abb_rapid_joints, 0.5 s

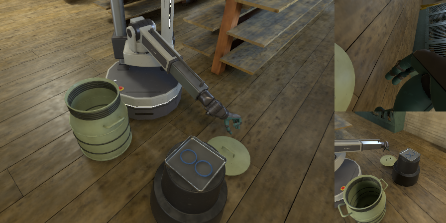R joints -37 75 220 50 -53 -127, 606 555 270, 46 35 -82, -61 79 0, 50, tips 15 15 122, 24 80 123, 6 80 123, -9 31 78, -18 32 70. Torso joints 127. Camera 1348 95 1181, -70 5 -71, 4 100 3
MoveAbsJ [-36.7,74.8,220.1,49.9,-52.5,-126.6], vmax, fine, tool0;
g_MoveTo 50.0;
Set_thumb [15.1,14.9,122.0];
Set_index [23.6,79.9,122.9];
Set_middle [6.3,80.0,122.8];
Set_ring [-8.6,31.4,77.7];
Set_little [-18.5,32.0,70.3];
Set_torso [126.6];

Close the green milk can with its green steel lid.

MoveAbsJ [-36.7,75.1,219.4,49.7,-52.8,-126.2], vmax, fine, tool0;
g_MoveTo 49.9;
Set_thumb [15.0,14.1,122.5];
Set_index [23.6,80.5,123.1];
Set_middle [6.4,79.8,122.6];
Set_ring [-9.1,31.5,76.9];
Set_little [-18.0,32.5,70.7];
Set_torso [69.8];
